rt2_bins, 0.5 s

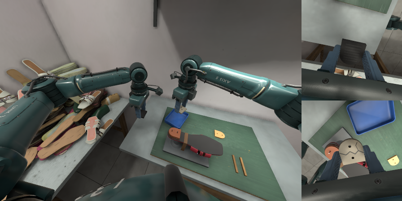R 493 -65 211, 0 0 -100, 79 -61 0, 46. L 453 125 186, -1 0 -100, -98 18 1, 46. Base. Camera 113 15 552, 76 14 -64, 18 -98 0

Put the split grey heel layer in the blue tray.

0 176 121 103 129 128 57 173 128 128 128 128 128 128 173 128 128 128
